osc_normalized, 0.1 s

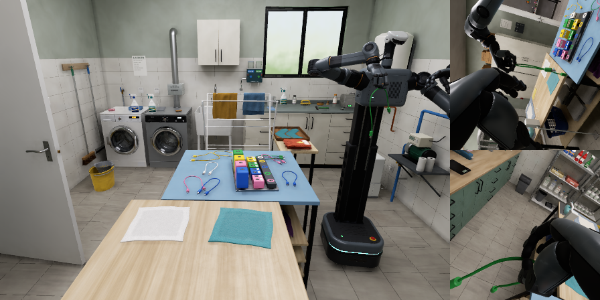R 526 -202 567, -3 14 -99, 100 2 -3, 0, tips 18 46 108, 25 60 108, 6 45 63, -14 43 56. L 445 124 565, 63 -20 -75, 0 97 -26, 96, tips 17 13 122, 29 -106 123, 6 -107 125, -18 -107 121. Base. Camera 2030 -804 736, -93 -14 -34, -14 99 0

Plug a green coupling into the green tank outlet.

[0.000, 0.000, 0.000, 0.000, 0.000, 0.000, 0.99, 0.000, 0.000, 0.000, 0.000, 0.000, 0.000, 0.000, 0.000, 0.000, 0.000, 0.000, 0.000, 0.004, -0.002, 0.000, 0.000, 0.000, 0.000, -1.00, 0.000, 0.000, 0.000, 0.000, 0.000, 0.000, 0.000, 0.000, 0.000, 0.000, 0.000, 0.000, 0.056, -0.001, -0.057]
